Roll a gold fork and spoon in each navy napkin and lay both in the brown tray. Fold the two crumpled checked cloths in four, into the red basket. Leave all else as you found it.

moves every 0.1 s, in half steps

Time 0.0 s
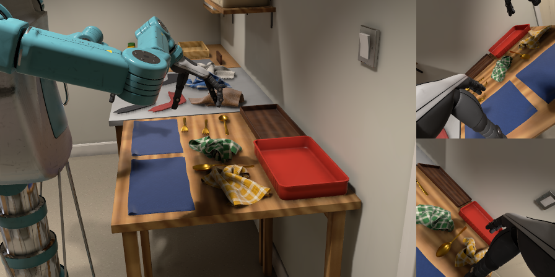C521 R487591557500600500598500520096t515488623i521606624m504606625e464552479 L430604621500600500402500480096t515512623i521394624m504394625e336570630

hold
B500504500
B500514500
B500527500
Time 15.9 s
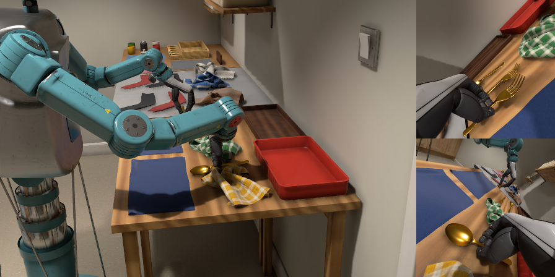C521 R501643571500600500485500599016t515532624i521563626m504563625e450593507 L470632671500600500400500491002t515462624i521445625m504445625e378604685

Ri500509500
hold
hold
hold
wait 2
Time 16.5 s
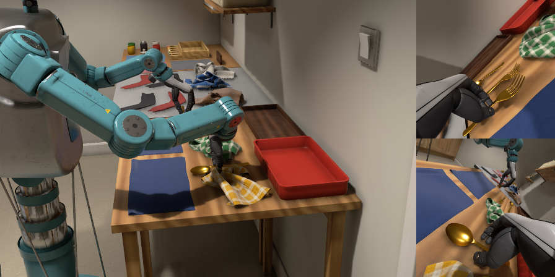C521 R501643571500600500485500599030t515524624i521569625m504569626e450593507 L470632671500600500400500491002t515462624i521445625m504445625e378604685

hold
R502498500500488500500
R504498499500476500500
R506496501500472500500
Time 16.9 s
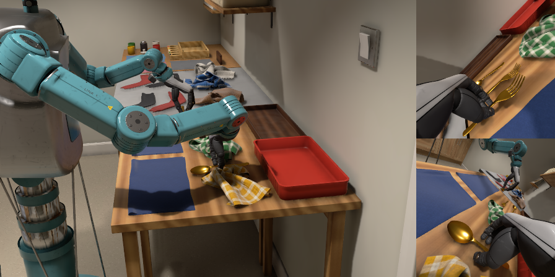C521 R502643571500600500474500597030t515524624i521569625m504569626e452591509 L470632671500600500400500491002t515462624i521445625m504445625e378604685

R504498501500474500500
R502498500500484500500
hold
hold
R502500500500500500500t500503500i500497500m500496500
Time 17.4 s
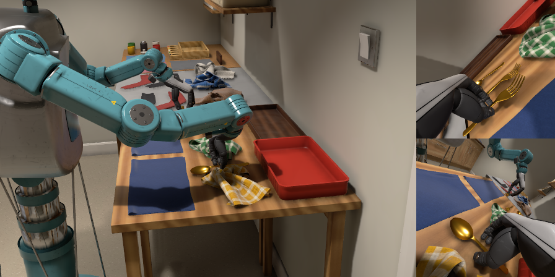C521 R502643571500600500465500594030t515524624i521569625m504569626e454589513 L470632671500600500400500491002t515462624i521445625m504445625e378604685

R502500502t500505500i500495500m500494500
Ri500495500
Rt500504500i500495500m500494500
Rt500504500i500495500m500494500
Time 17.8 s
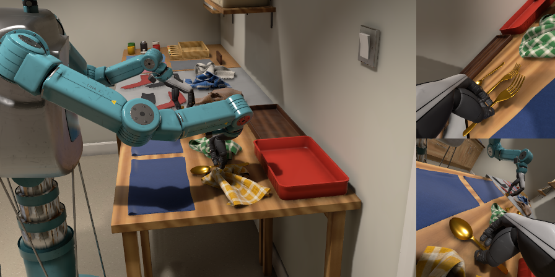C521 R502643571500600500465500594020t516529624i521564626m504563626e454588514 L470632671500600500400500491002t515462624i521445625m504445625e378604685

Ri500495500m500494500
Rt499504500i500494500m500494500
Rt499504500i500494500m500494500
Rt500504500i500494500m500494500
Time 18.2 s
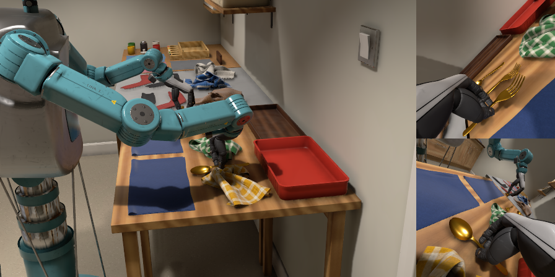C521 R502643571500600500465500594009t515533624i521557626m504556626e454588514 L470632671500600500400500491002t515462624i521445625m504445625e378604685

Rt500504500i500494500m500495499
Ri500495499m500498499
Rt500505498m501498498
Rt501509497i500495497m501496498
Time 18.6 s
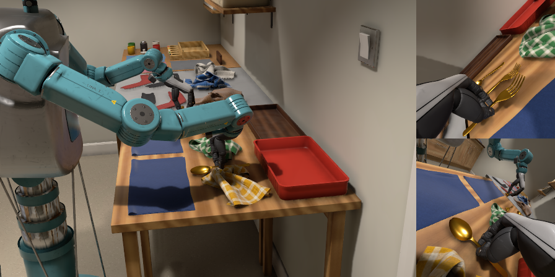C521 R502643571500600500465500594003t515535625i521552626m504553626e454588514 L470632671500600500400500491002t515462624i521445625m504445625e378604685

Rt501513496i499494497m501495498
Rt501512496i499493497
Rt501512496m500495498
Rt501505499i500496499m500497499
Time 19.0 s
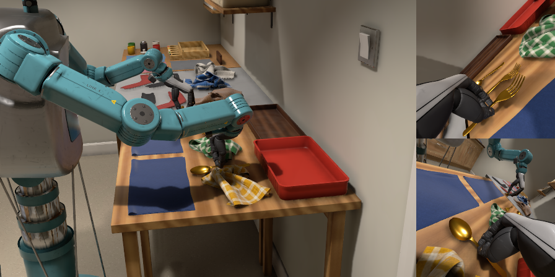C521 R502642571500600500465500594000t515540623i520551624m505550625e454588514 L470632671500600500400500491002t515462624i521445625m504445625e378604685

Rt501501500i500498500
Ri500498499
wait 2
R499498496
R499488496t501502499i500497499m500498499
R497482495
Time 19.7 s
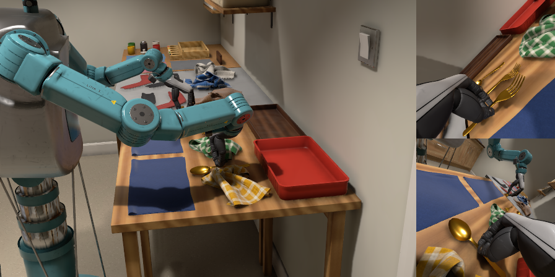C521 R502641570500600500465500594000t515540623i521551624m505549625e454588513 L470632671500600500400500491002t515462624i521445625m504445625e378604685

R495478497t501503499i500496499
R491480496t501504499
R492486498t501505499i500496499m500498500
R496494499t501506498i499495498m500498499
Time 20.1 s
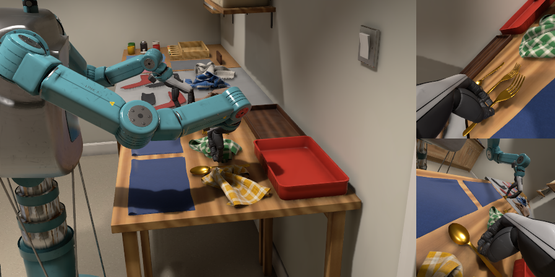C521 R501637570500600500465500594000t515540623i521550625m504549624e454588510 L470632671500600500400500491002t515462624i521445625m504445625e378604685

Rt501507498
R500500500t501508497i499494497
R504502501499502504500t501505499i500497499m500501500
R510504502496504509500t501496501i500506501m500509501
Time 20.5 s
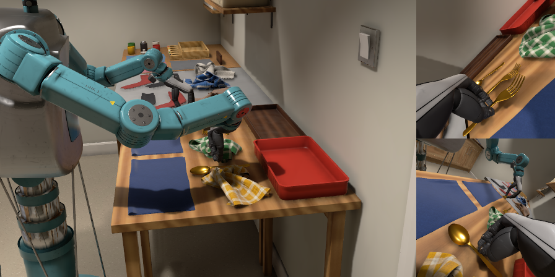C521 R501637570498600499466500594000t515541623i521551625m504549624e454588510 L470632671500600500400500491002t515462624i521445625m504445625e378604685

R511506504496506511500t500487501i501516502m500516501
R511506504496506511500t500486502i500513501m500515501
R510508502496504511500t500489501i500511500m500511501
R510508502498502508500m500505500
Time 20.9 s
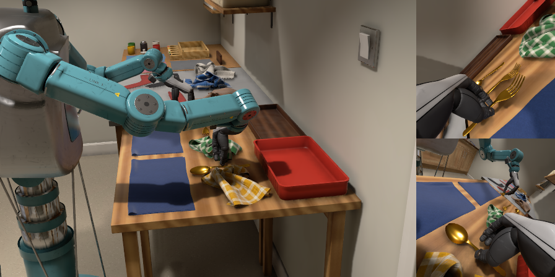C521 R503639570489599497469500595022t515528624i521565626m504565626e457584518 L470632671500600500400500491002t515462624i521445625m504445625e378604685

R510508502499502504500
R508510502
R506510501i500501500
R504510501
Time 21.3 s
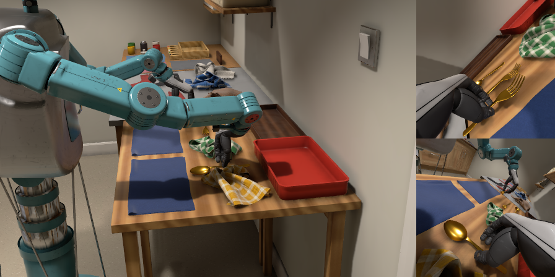C521 R505641571488599496470500595025t515527624i521566625m504567625e458581522 L470632671500600500400500491002t515462624i521445625m504445625e378604685

R504510501
R504512501
R502512500
R500510500
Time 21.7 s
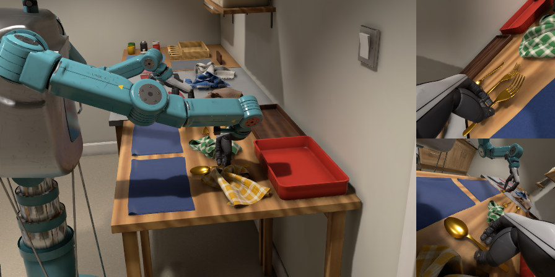C521 R505643571488599496470500595025t515527624i521567625m504567625e458580525 L470632671500600500400500491002t515462624i521445625m504445625e378604685

R500508500
hold
hold
Rt500501500i500499500m500499500
Rt500505500i500495500m500495500
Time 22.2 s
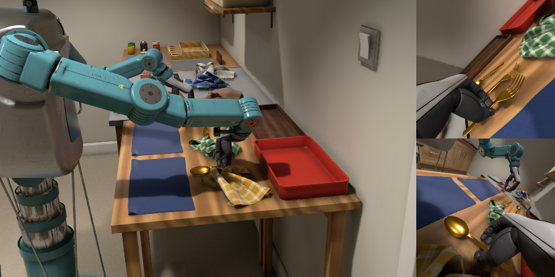C521 R505644571488599496470500595024t515527624i521566625m504566625e458580526 L470632671500600500400500491002t515462624i521445625m504445625e378604685

R500500502
Rt500505500i500495500m500495500
Rt500505500i500495500m500495500
Rt500504500i500495500m500495500
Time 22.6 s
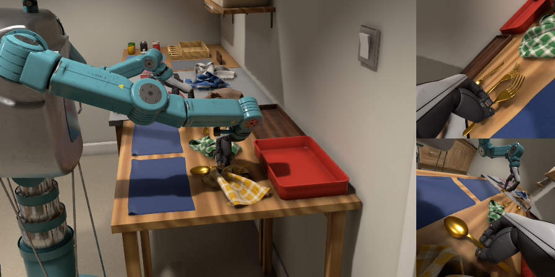C521 R505644571488599496470500595012t515533624i521560626m504560625e458580526 L470632671500600500400500491002t515462624i521445625m504445625e378604685

Rt500504500i500494500m500495500
Rt500505500i500494500m500495500
Rt500505500i500494500m500495500
Rt500501500i500496500m500499500
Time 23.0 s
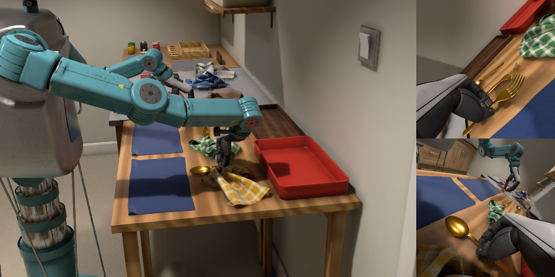C521 R505644571488599496470500595005t515536625i521555626m504556626e458580526 L470632671500600500400500491002t515462624i521445625m504445625e378604685

Rt500506498i500496498m500499499
Rt501511496i499494497m500498498
Rt501515494i499493496m500496497
Rt501511496m500497498
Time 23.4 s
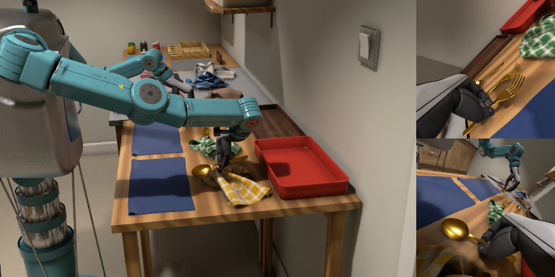C521 R505644571488599496470500595000t515542623i520552624m504553624e458580526 L470632671500600500400500491002t515462624i521445625m504445625e378604685

Rt501509497i500494498m500497499
Rt500494502i501503501m500501502
Rm500499502
Rt500497501i500501500m500503501
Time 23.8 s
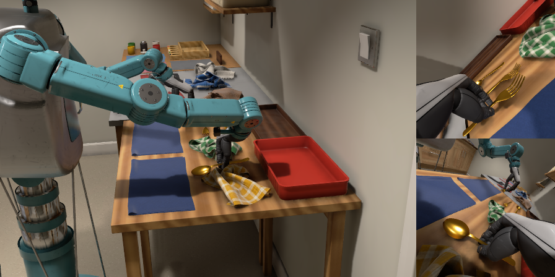C521 R505644571488599496470500595000t515539624i521554625m504553625e458580526 L470632671500600500400500491002t515462624i521445625m504445625e378604685

Rt501505499i499496499m500500499
Rt501511496i499492497m500498498
Rt501512496i499492497
R500498498t501505498i500497499m500501500
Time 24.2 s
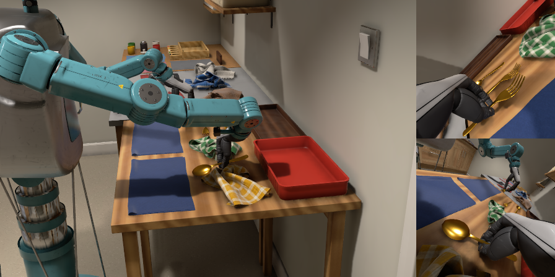C521 R505644571488599496470500595000t515543623i521552625m504552624e458580526 L470632671500600500400500491002t515462624i521445625m504445625e378604685

R498496498t501495500i500505500m500507501
Rt500488502i500511501m500510502
Rt500488502m500509502
Rm500506501
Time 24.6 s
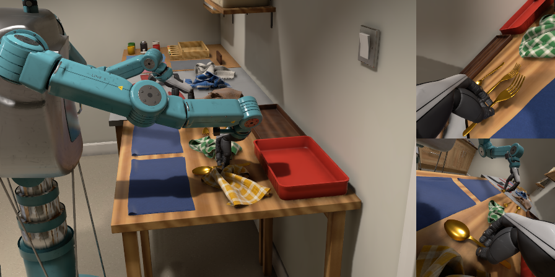C521 R505643571488599496470500595012t515534624i521560625m504561625e458580525 L470632671500600500400500491002t515462624i521445625m504445625e378604685

hold
hold
hold
hold
R505498503
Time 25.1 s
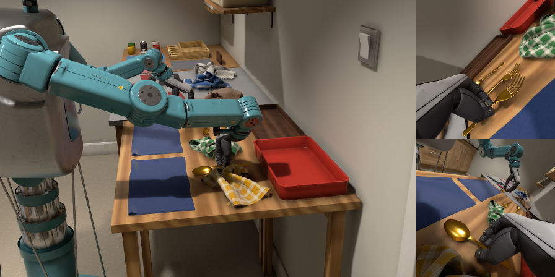C521 R505643571488599496470500595018t515530625i521563626m504563626e458580525 L470632671500600500400500491002t515462624i521445625m504445625e378604685

R507498504498500500500
R505500503
hold
hold
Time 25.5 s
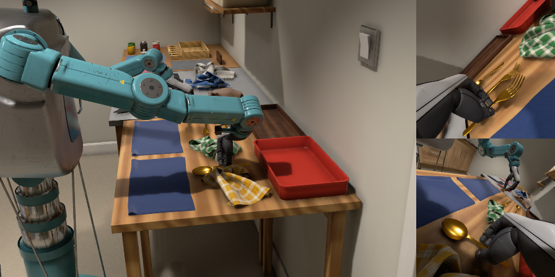C521 R506643571488599496470501595018t515530625i521563626m504563626e459577529 L470632671500600500400500491002t515462624i521445625m504445625e378604685

hold
Rt500507500i500494500m500494500
R498500500502500500500
Ri500494500m500494500
Rt500506500i500493500m500494500
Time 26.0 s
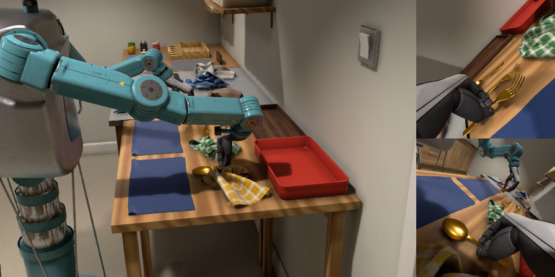C521 R506643571488599496470500595007t515536625i521557626m504558626e458578528 L470632671500600500400500491002t515462624i521445625m504445625e378604685

Rt500501500i500494500m500499500
Rt500502499i500496499m500498499
Rt501507497i500497498m500497498
Rt501510497i500497498
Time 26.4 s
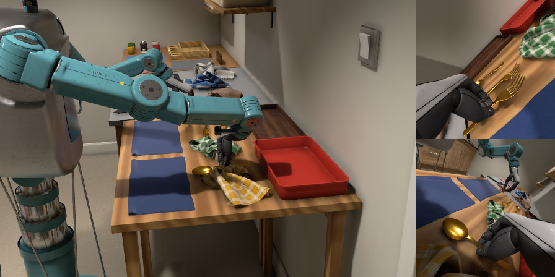C521 R506643571488599496470500595004t515536625i521554626m504557626e458578528 L470632671500600500400500491002t515462624i521445625m504445625e378604685

hold
R500500500m500497499
Ri500495498
Rm500497499
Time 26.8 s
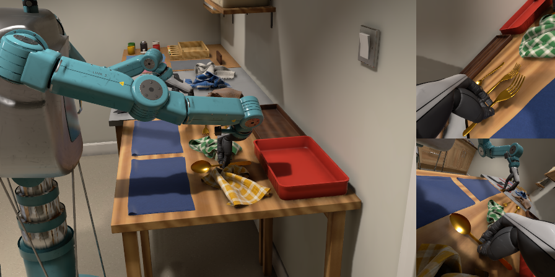C521 R506643571488599496470500595000t515540624i521554625m504555625e458578528 L470632671500600500400500491002t515462624i521445625m504445625e378604685

Rt500504499
hold
hold
R500494500
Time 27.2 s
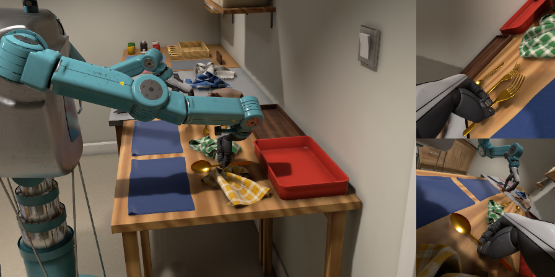C521 R506643571488599496470500595000t515540624i521553625m504555625e458578528 L470632671500600500400500491002t515462624i521445625m504445625e378604685

R498486500
R496484497
R495486497
R492486498
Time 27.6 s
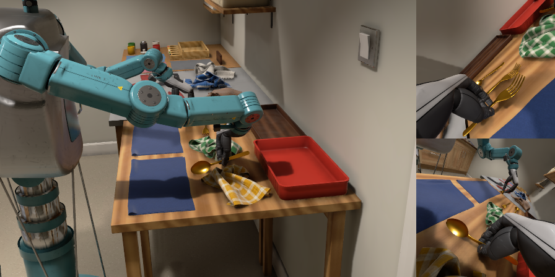C521 R505640571488599496470500595000t515541624i521553625m504554625e458580524 L470632671500600500400500491002t515462624i521445625m504445625e378604685

R492486498
R491488496t501504499
R489490496t501503499
R489488496t501501500i500499500
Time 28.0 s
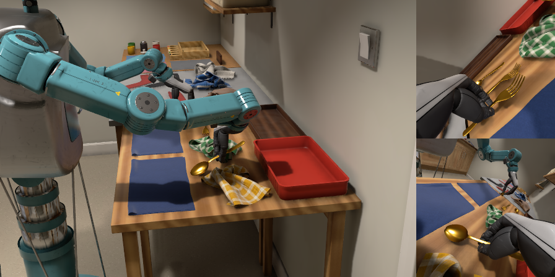C521 R503637570489599496470500595000t515542624i521552625m504553625e457583519 L470632671500600500400500491002t515462624i521445625m504445625e378604685

R489488496
R490488498
R490490498
R494494499t501502499
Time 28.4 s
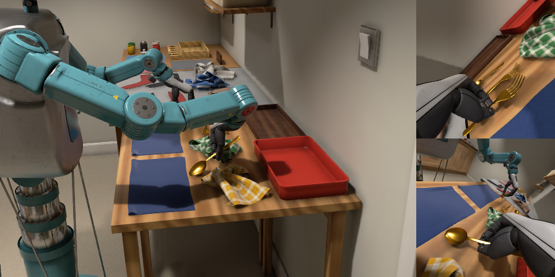C521 R501635570489599496470500595000t515541624i521553625m504553625e456585515 L470632671500600500400500491002t515462624i521445625m504445625e378604685

hold
hold
hold
R506504501
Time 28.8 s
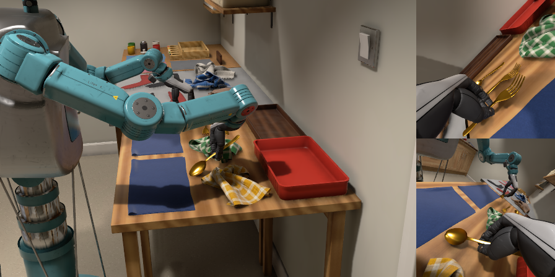C521 R501635570488599496470500595000t515542624i521553625m504553625e456585515 L470632671500600500400500491002t515462624i521445625m504445625e378604685

R513508505
R517510508
R515510507
R507512504501500496500
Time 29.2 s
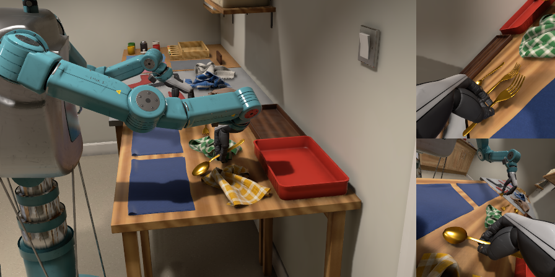C521 R504637571488599497470500595000t515542624i521553625m504553625e457582520 L470632671500600500400500491002t515462624i521445625m504445625e378604685

R502516500502502490500
R500520498502502488500
R500520498504500491500
R500518500504500491500
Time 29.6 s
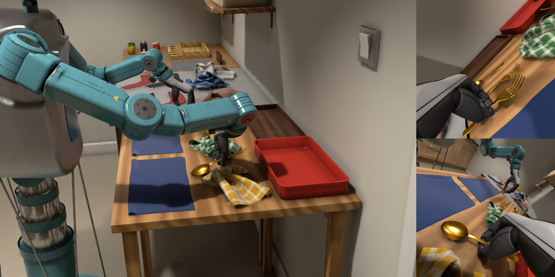C521 R504641571496600499470500595000t515542623i521553625m504553625e456586517 L470632671500600500400500491002t515462624i521445625m504445625e378604685

R498518500504500489500
hold
hold
R500500500
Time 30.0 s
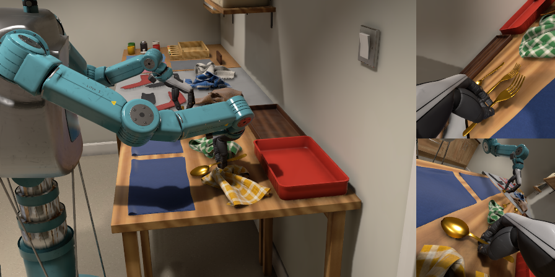C521 R504643571500600501470500596000t515542623i521553625m504553625e454589514 L470632671500600500400500491002t515462624i521445625m504445625e378604685

hold
hold
Rt500495501i500505501m500506501
Rt500483501i501517501m500517501
Rt500475501i500521501m500521501
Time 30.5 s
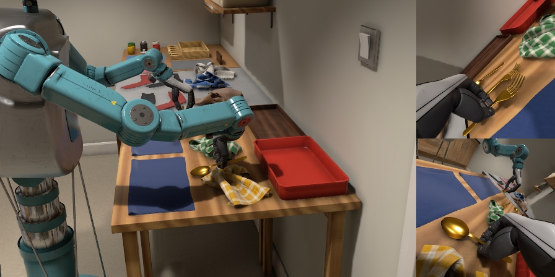C521 R504643571500600500470500596006t515537624i522558626m504559625e454589514 L470632671500600500400500491002t515462624i521445625m504445625e378604685

Rt500478500i499517500m500515500
Ri499513500m500511500
hold
hold
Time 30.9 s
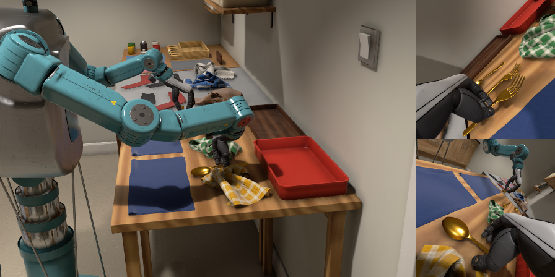C521 R504643571500600500470500596046t515516624i521577626m504577626e454589514 L470632671500600500400500491002t515462624i521445625m504445625e378604685

Ri500501499
hold
hold
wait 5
R493490496
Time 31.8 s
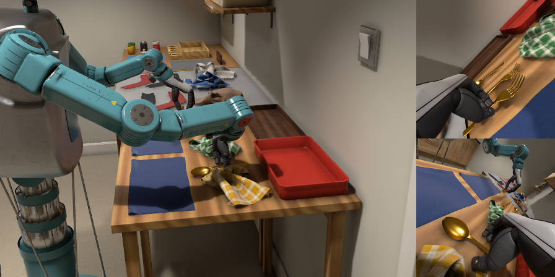C521 R504643571500600500470500596048t515515624i521578625m504578626e454589514 L470632671500600500400500491002t515462624i521445625m504445625e378604685

R485480493
R481476492
R481478494
R475486493
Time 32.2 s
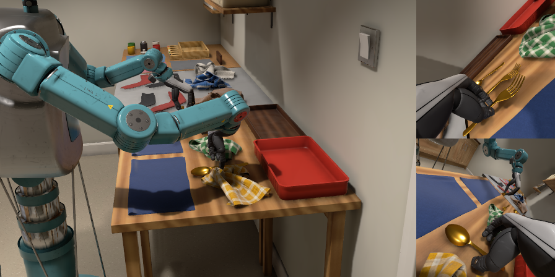C521 R501639569500600500470500596048t515515624i521578625m504578626e452591509 L470632671500600500400500491002t515462624i521445625m504445625e378604685

R471496490e488508467
R469500490e488510467
R471500490
R471500490
